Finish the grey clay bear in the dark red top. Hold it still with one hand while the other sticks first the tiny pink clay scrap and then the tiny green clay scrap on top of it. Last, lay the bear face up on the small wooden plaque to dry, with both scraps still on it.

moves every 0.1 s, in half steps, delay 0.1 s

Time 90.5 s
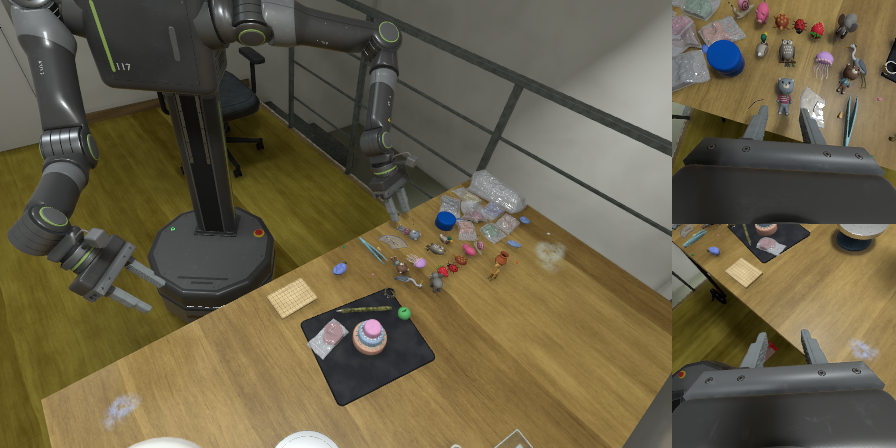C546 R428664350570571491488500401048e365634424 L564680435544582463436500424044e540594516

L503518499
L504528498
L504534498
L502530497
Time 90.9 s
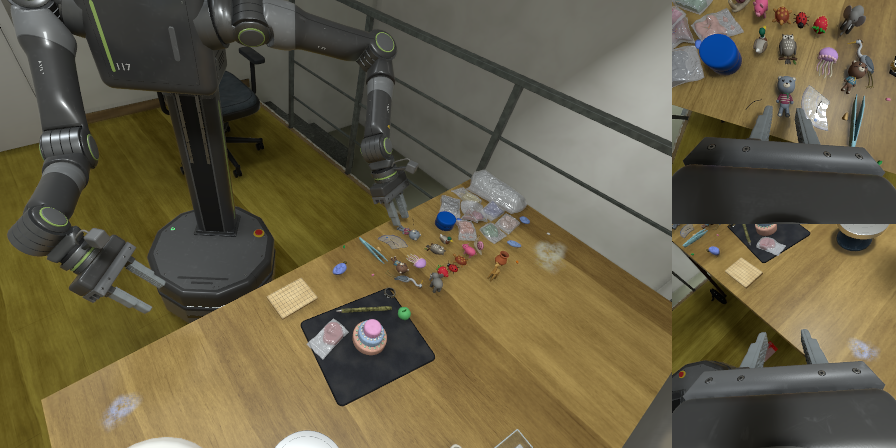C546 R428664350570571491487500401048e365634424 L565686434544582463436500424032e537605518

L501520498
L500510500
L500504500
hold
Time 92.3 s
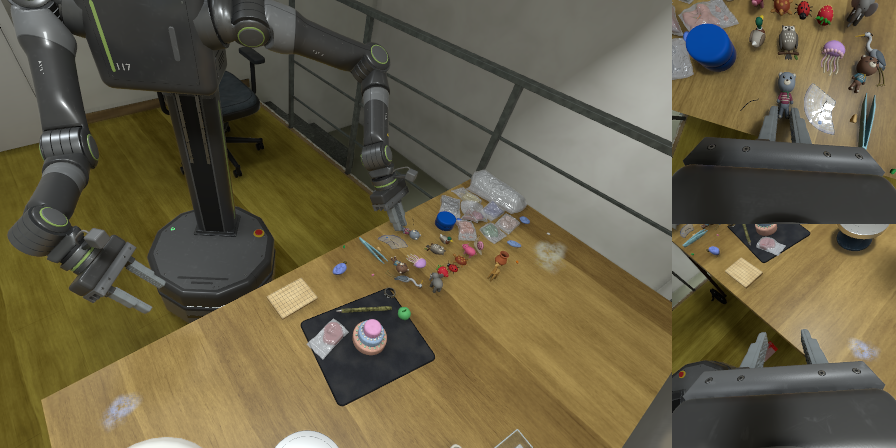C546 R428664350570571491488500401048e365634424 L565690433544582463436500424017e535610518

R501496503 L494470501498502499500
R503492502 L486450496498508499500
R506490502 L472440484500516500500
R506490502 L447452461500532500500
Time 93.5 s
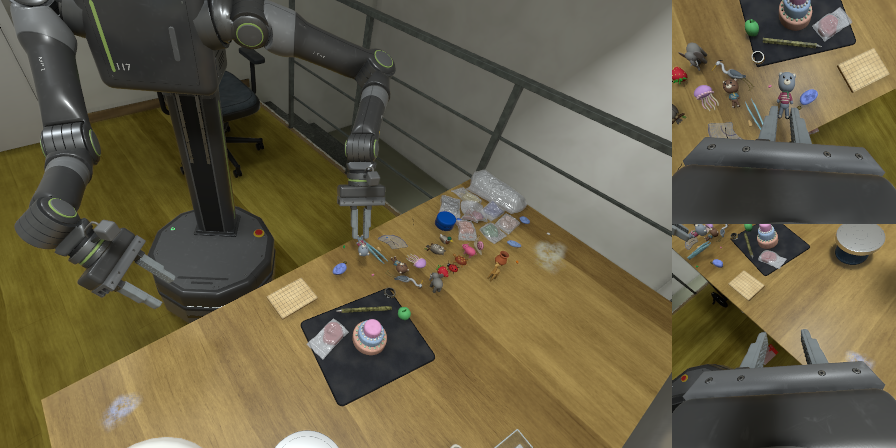C546 R435657349570571491488500401048e369629421 L527672402501582443400500499017e536616503

R506490502 L410484433500558500500
R503490502 L410482433498560499500
R503492502 L412482434498560499500
R503494502 L412484434500558500500
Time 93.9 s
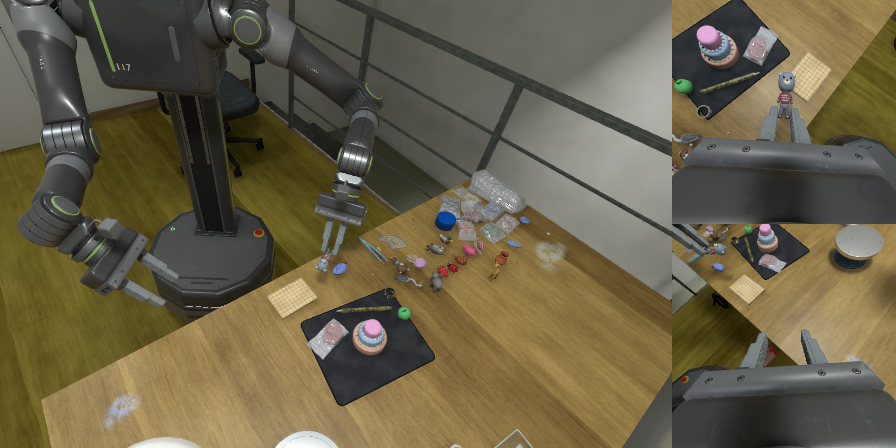C546 R437655349570571491487500401048e370628421 L508669386475582448410500543017e527632485

R501496503 L413484435500558500500
R501496503 L415484436498558499500
L414482438499558497500
R500496504 L414482438501558498500
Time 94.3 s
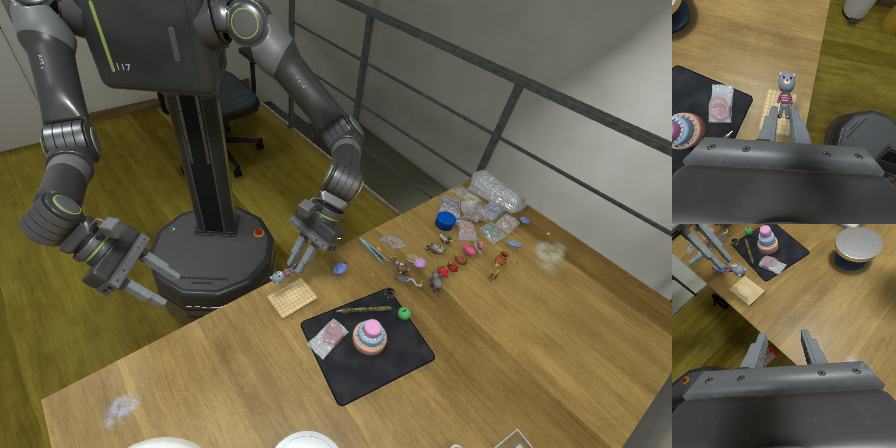C546 R438655349570571491487500401048e370627421 L489666371455582464437500578017e512640459

R498496503 L417484437500558500500
L417484437498558499500
R498496503 L417482440498558499500
L424482444499554497500
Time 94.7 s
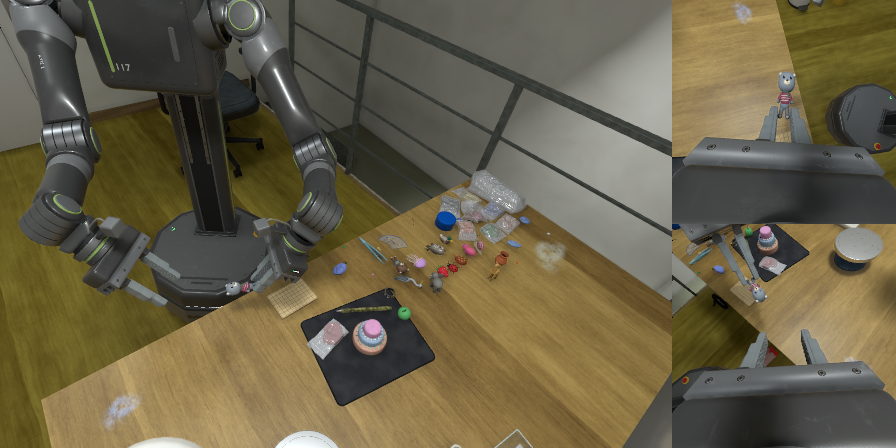C546 R438655349570571491487500401048e371627421 L470663357444582488478500598017e493634432

L435486453499546497500
L452488467498534499500
L471492482498520499500
L487496494500510500500
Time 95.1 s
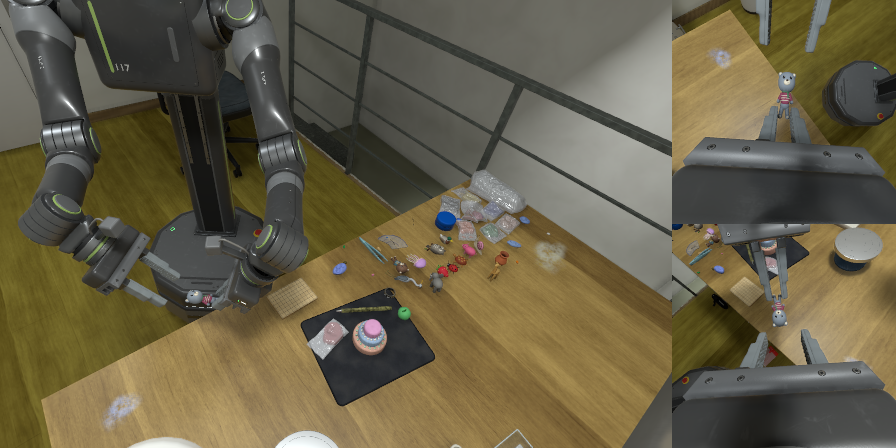C546 R438655349570571491487500401048e371627421 L457660347443582506510500600017e481622417

hold
hold
L498496503
R498498503
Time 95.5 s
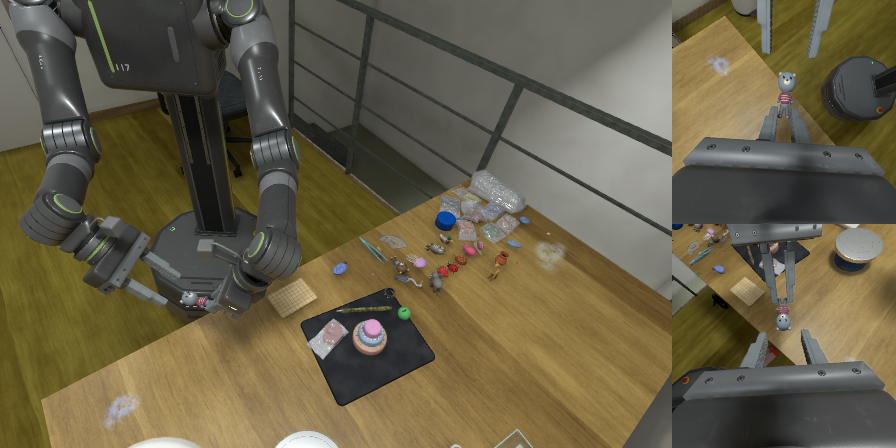C546 R438654349570571491488500401048e371627421 L457661346443582508513500599017e480620416

R498506503e500500493 L498504503e496502495
R498520503e500514493 L498520503e498516496
R498534503e500528493 L498536503e496530495
R499546502e499534494 L498546503e496536495
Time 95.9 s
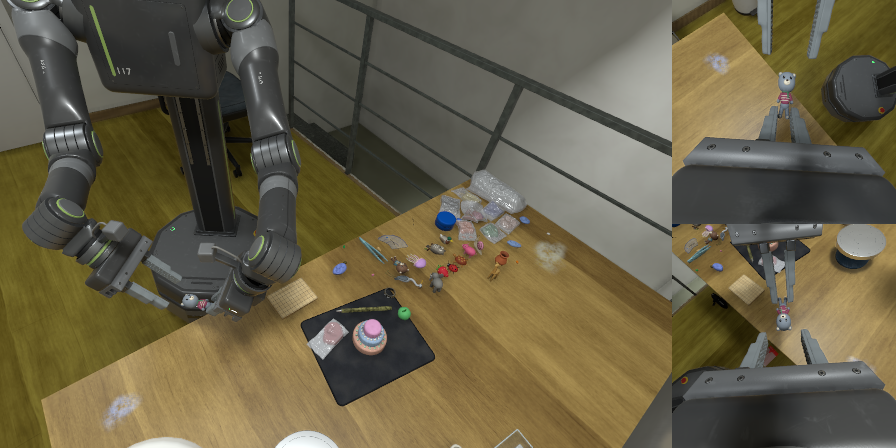C546 R438659349570571491488500401048e371632421 L457665346443582507512500599017e480625416

R498552503e499536494 L498550503e496536495
R498546503e499534494 L498546503e496534495
R497540505e499534494 L498540503e496534495
R497538505e499534494 L498538503e496534495
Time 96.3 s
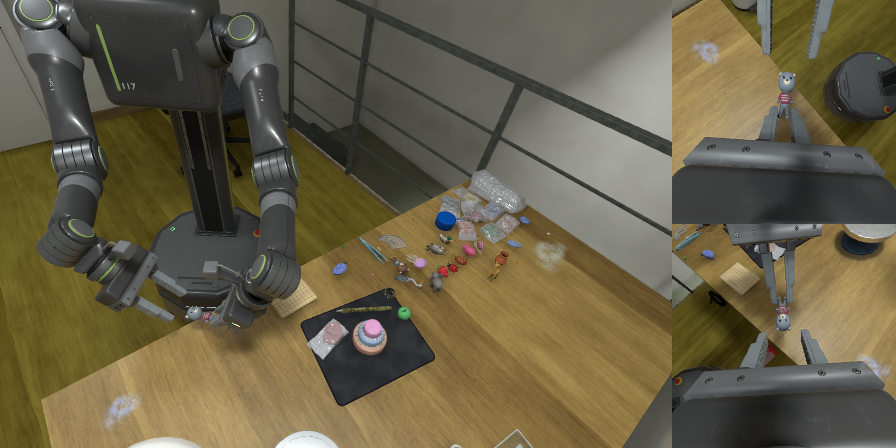C546 R438670349570571491488500401048e371641421 L457676346443582507512500599017e480635416

R498538503e499532494 L498536503e496534495
R498536503e500532493 L498536503e498534496
R498534503e500532493 L498534503e498534496
R498524503e498530492 L498524503e499530494
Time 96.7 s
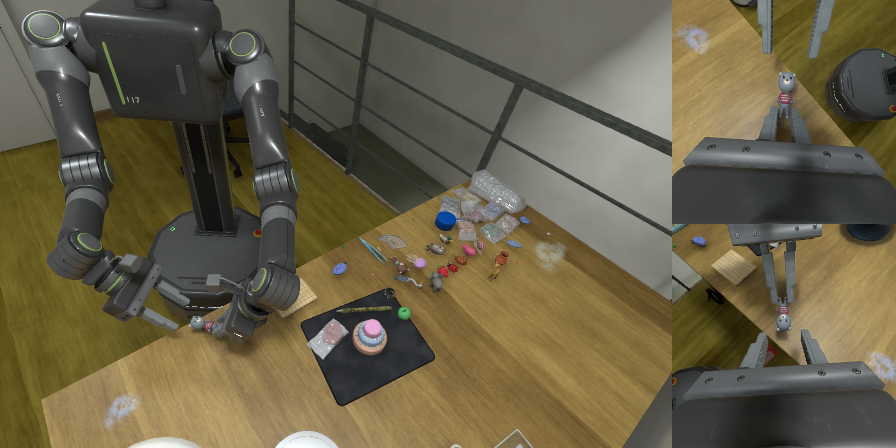C546 R438679349570571491488500401048e371651421 L456685346443582507512500599017e480644416

R498510503
hold
hold
L498500506
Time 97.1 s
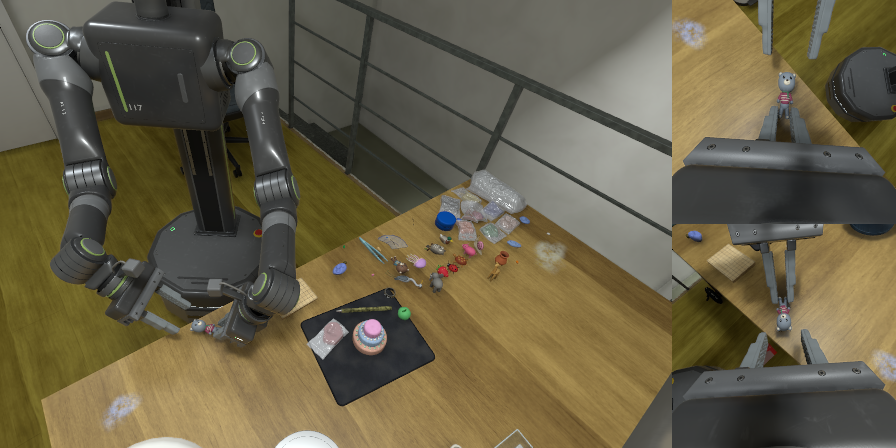C546 R438681349570571491488500401048e371653421 L456686346443582507512500599017e480646415

hold
R499500502500500500492
R503502502 L498502503
R509508501 L498508503
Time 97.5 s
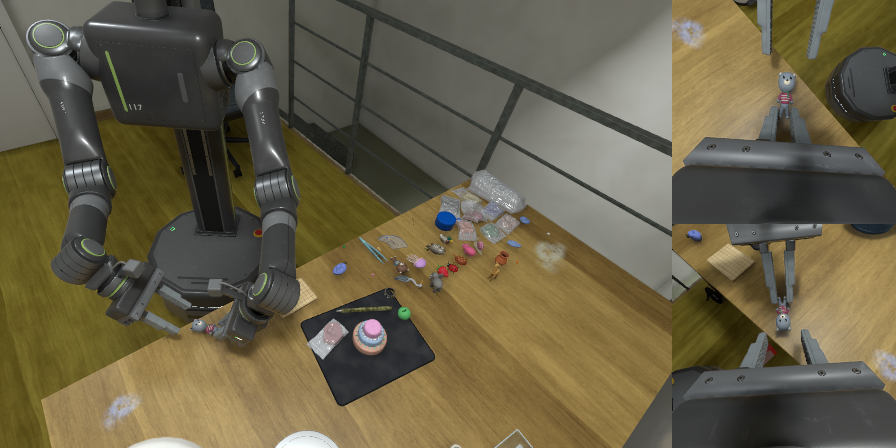C546 R439681349570571491487500401048e371653421 L457687346443582507512500599017e480647416

R516516501 L498510503498500499500
R522522500 L498510503
R523522501500502500500 L498508503
R521520501 L498506503
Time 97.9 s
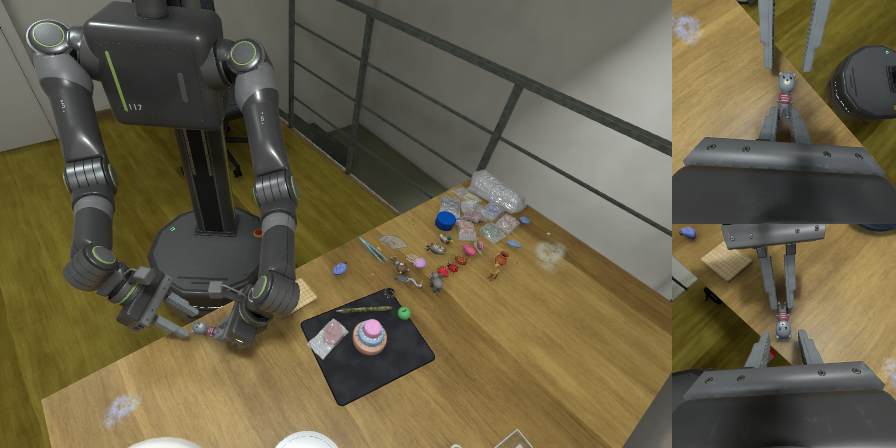C546 R443686348570571491487500401040e373650420 L457690346443582507513500599017e480647416

R516516501
R511512502
R505506503
R502500504 L498500503500500500515
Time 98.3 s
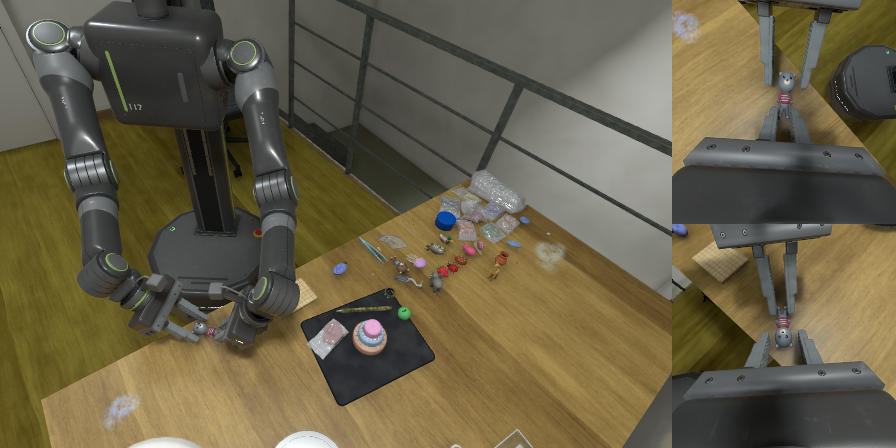C546 R447689347570571491487500401040e375647419 L457690346443582507512500599017e480647416

hold
R498498503
hold
hold
